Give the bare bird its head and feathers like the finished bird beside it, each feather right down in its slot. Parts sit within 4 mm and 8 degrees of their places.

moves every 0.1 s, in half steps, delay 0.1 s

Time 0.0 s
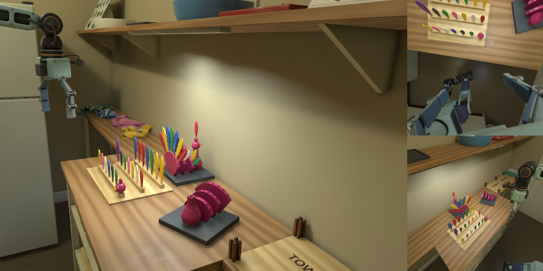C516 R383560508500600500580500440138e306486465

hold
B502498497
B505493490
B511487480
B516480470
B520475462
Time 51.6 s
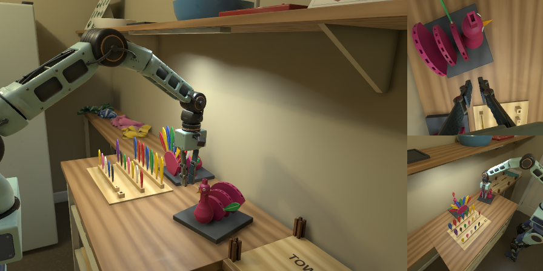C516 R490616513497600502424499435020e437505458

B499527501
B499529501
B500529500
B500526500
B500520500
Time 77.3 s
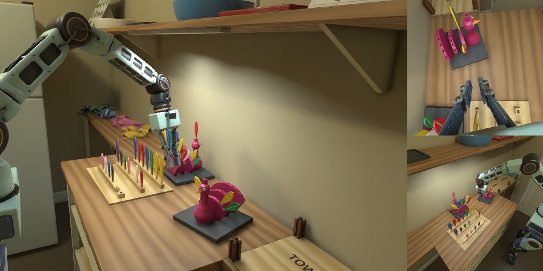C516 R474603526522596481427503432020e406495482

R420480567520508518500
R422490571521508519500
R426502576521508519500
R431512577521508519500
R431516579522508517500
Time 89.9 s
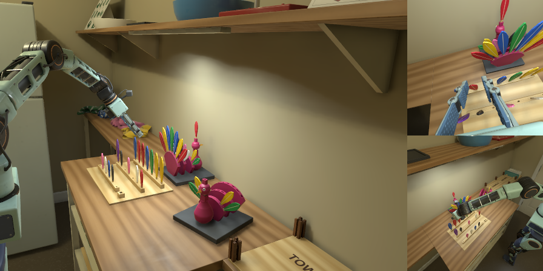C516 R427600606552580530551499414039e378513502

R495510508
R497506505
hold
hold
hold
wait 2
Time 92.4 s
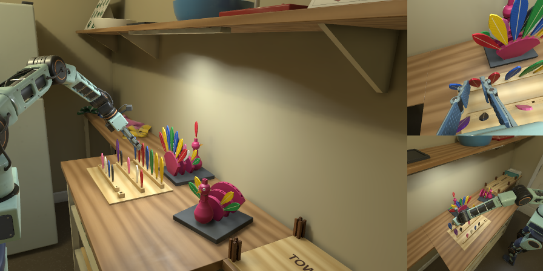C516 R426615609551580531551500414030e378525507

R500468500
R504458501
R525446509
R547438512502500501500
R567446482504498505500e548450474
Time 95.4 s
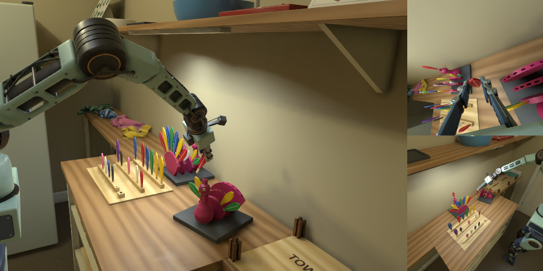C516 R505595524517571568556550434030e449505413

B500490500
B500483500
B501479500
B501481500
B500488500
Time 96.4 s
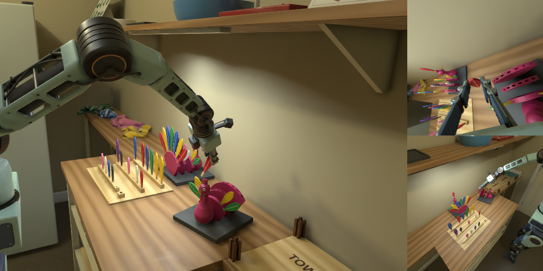C516 R510595516517571568556550434030e454505405

hold
R513490487
R531480470
R552470453505498503500
R567468438509496508500
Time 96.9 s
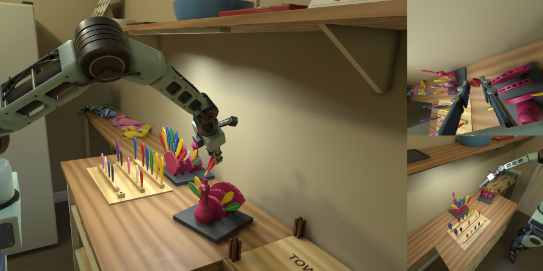C516 R514592512517571568556550434030e453505403

R576472431512494510500
R579478430515494510500
R580484428515494510500
R578494432514494512500
R577516433512496510500
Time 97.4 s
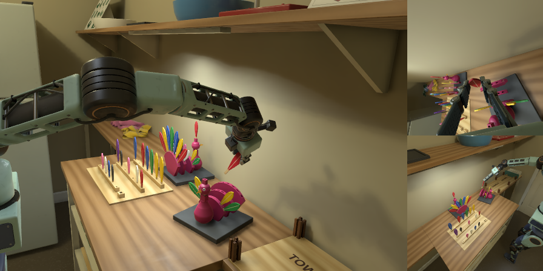C516 R535586493506563577554562444030e459521390

R570538441512496508500
R555546452510498507500
R542546465507500504500
R525534480502500501500
R512524489500500500500
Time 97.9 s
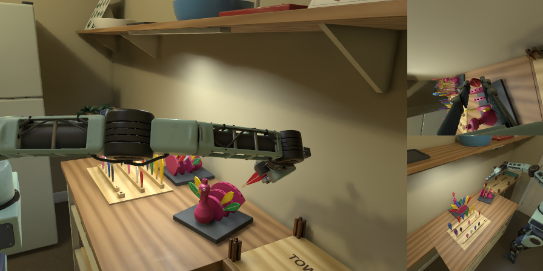C516 R549596479500556583551571452030e466543396

R505516496
R503510499
hold
R500502500
hold
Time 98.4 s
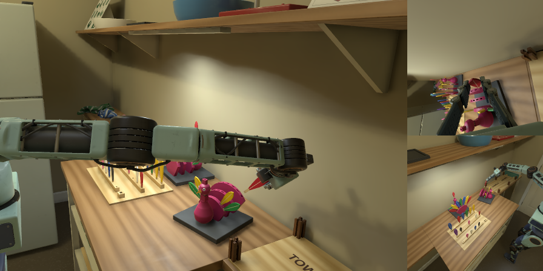C516 R550599478500556583551571452030e467547399

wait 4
R501502498499500502500
R501506498
R498510499498498503500
R497510501
R497508505
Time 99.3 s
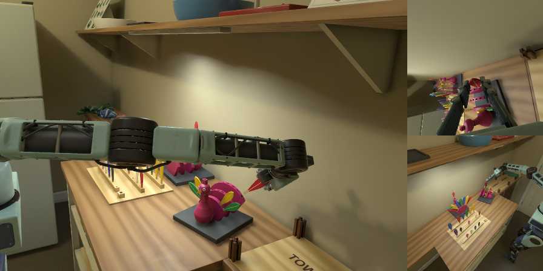C516 R550601478498557582551571451030e467548400

R494506506
R495506504
R495506504
R494508506
R494508506
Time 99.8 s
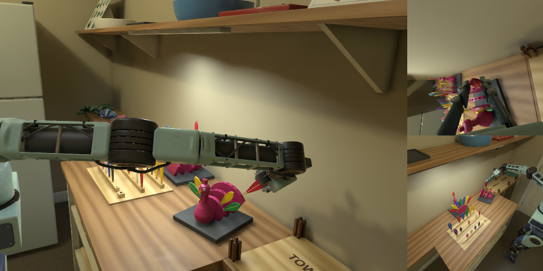C516 R549603479498557582551571451030e467548399

R495508504
R493510507
R502500501
R502500501
hold
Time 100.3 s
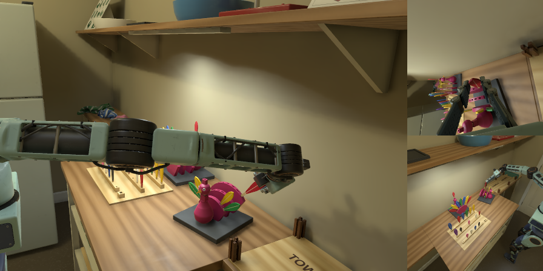C516 R549603479498557582550571451030e467548398

hold
hold
hold
R504494498
R506490494
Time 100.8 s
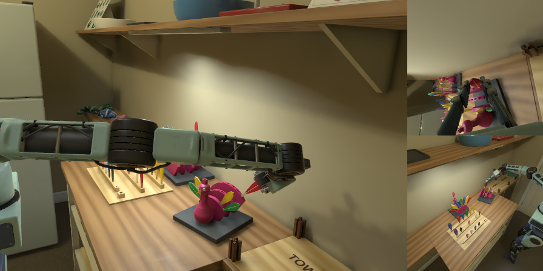C516 R549603480498557582551571451030e467548399

hold
hold
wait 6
R502502501498500499500
R499504504
R497506505
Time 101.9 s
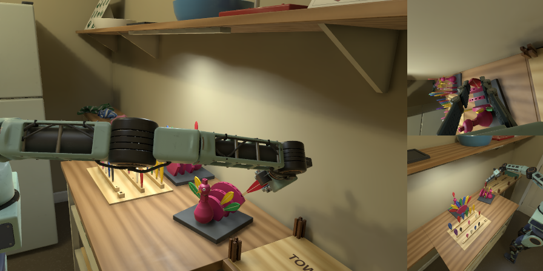C516 R550602479498558582551571451030e467548400

R495508504
R493508503
R494508506
R494506506
R494508506
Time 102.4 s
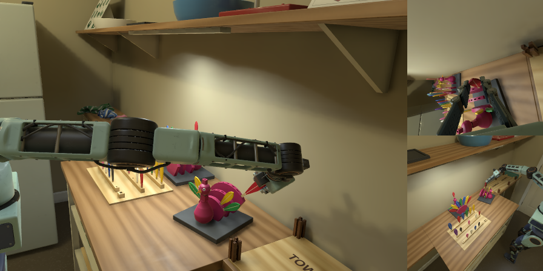C516 R548604480498558581551571451030e467548399

R495506504
R494508506
R494508506
R495508504
R495506504
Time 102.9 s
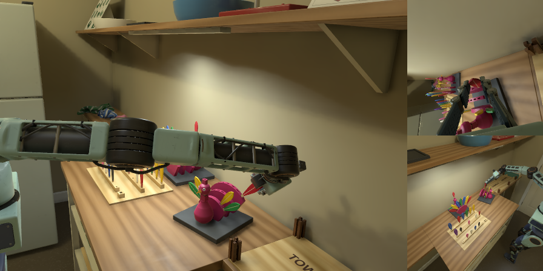C516 R547606482498558581551571451030e467548398

R497506505
R498504503
hold
R500500500
hold
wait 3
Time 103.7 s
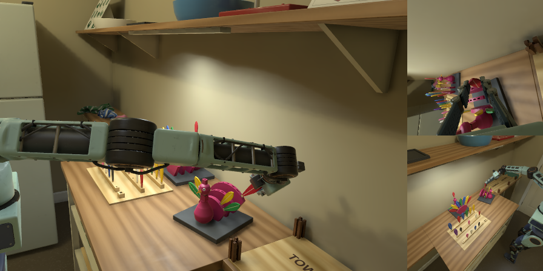C516 R547607482498558581551571451030e466548397

hold
R500500500500500500513
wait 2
R500500500
R504496498
R507490493
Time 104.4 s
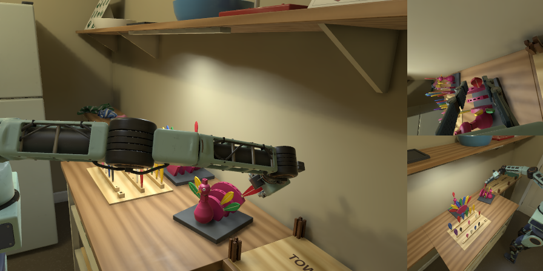C516 R546607482498558581551571451043e467548397

R513480487
R520470480
R516470475500500500496
R504478472
R489488476
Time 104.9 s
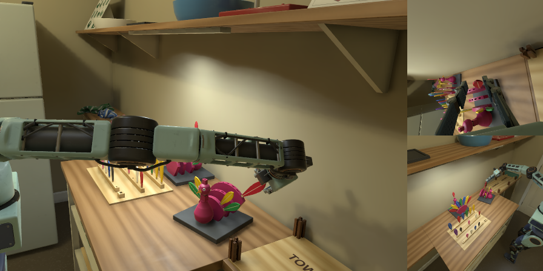C516 R550601478498558581551571451041e467547400

R476500494
R468506512
R467506521
R467502524498500499500
R469500525497500498500
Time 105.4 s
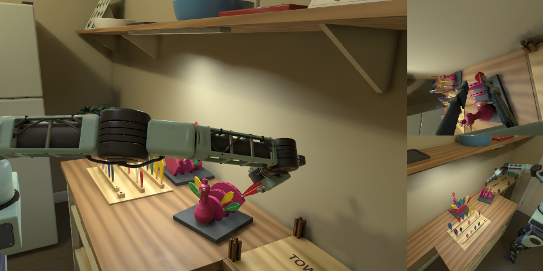C516 R543601478499558581551570451039e464540390

R467498529497500498500
R465498532495502497500
R454498541492502495500
R437496557487504494500
R426496569486504493500
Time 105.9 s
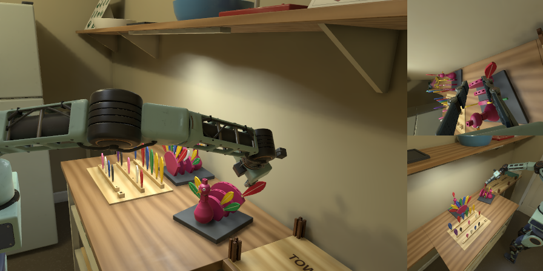C516 R534600487502562579552566447039e462532387

R421496573484504492500
R422498571482504491500
R420496572482506488500
R420496572480506487500
R422498571479506489500
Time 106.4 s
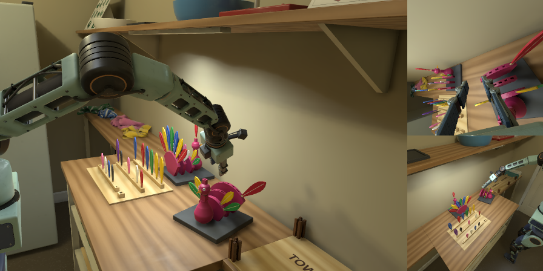C516 R514599506511572568555553435039e455509399

R421498573478506490500
R422498571479506489500
R425496568479506489500e415440626
R425496568479506489500e411456621
R426496569479506489500e410470613
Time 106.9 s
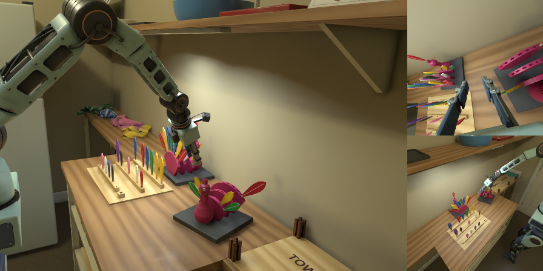C516 R493598526523582552555533423039e437488432

R426496569480506490500
R429496568482506488500
R425498568483506489500
R421498573483504489500
R421500573482504491500
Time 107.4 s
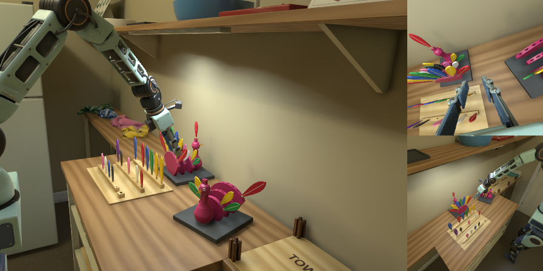C516 R474597545534587536553514417039e414484459

R424504569486504493500
R437508557490504493500
R454512541494502494500
R471514526
R483514515500500500500
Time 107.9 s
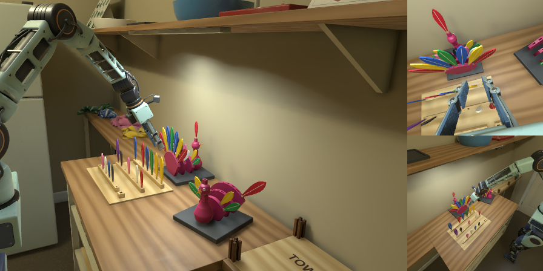C516 R456598561541588524551500414039e399490475

R493510507
R494506506
hold
hold
hold
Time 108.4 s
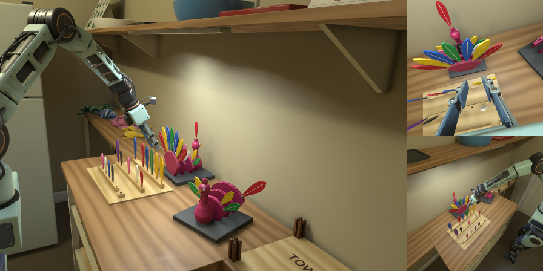C516 R453601564541588524551500414039e398492477

hold
hold
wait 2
R502524501499500502500
R503546502
R503560502499498502500
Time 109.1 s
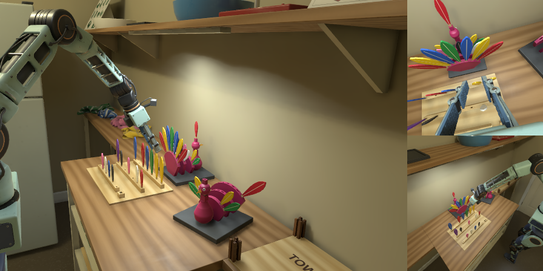C516 R454605564540588524551500414039e399495479

R499558502
R498544499500500500500
R498526499
R500510500
hold
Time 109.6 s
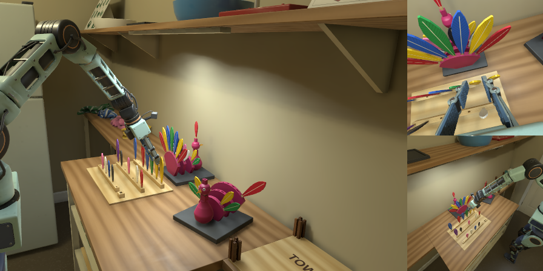C516 R454615564540589524551500414039e399499483

R500500500
R500500500500500500461
hold
hold
hold
R500498500
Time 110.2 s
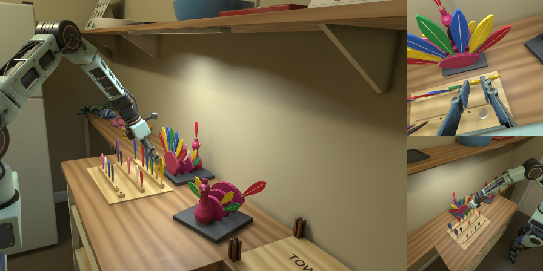C516 R454615564540589524551500414031e399500483

R500492500
R500482500
R500470500
R499460494
R493448471
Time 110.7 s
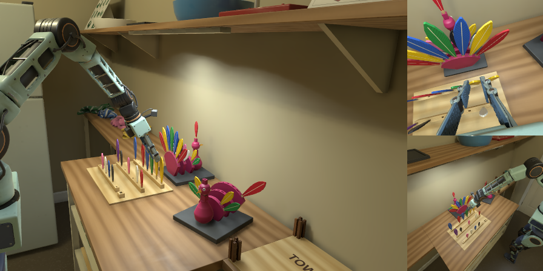C516 R454612564540589524551500414030e399498482

R491442444502498501500
R514448423505496503500
R543462416506496506500
R564474420507496507500
R577476426507494507500
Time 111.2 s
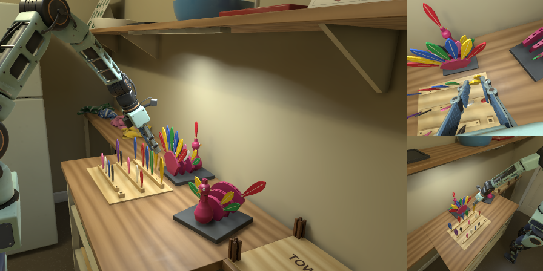C516 R456598549538588528553504415030e400483466

R582478429509494508500
R584480430511494509500e580490414
R586482434512492510500
R589482434512492510500
R590484435513492509500
